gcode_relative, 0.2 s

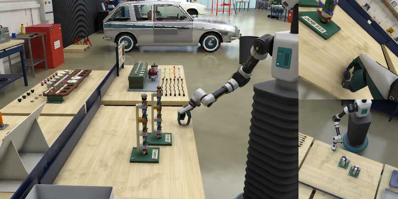R 344 -507 759, 0 0 -100, 83 -56 -1, 20, tips 15 21 125, 15 70 126, 6 44 74, -10 40 66, -22 39 60. Base. Camera 1513 1022 1587, -48 -82 -32, -86 51 -1

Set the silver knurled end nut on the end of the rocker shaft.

G91 G1 X-0.3 Y-0.2 Z-0.6 A0.0 B0.0 C0.0 S12.8
M100 (thumb) 0.1 2.7 0.0
M100 (index) 0.1 -4.0 0.1
